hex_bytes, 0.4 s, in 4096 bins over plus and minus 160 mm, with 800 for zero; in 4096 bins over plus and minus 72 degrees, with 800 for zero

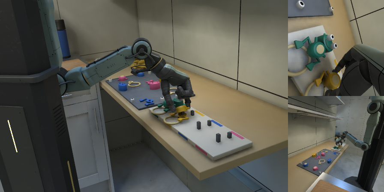R 104 431 989, 18 87 -47, 79 15 59, 35, tips 20 19 149, 20 93 150, 8 53 89, -13 48 80. Base. Camera 493, -3 36 93, 100 8 0

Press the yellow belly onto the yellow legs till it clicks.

7FD80381B800800800B7F7FE8218037FF7D5802800800800800800800800800800
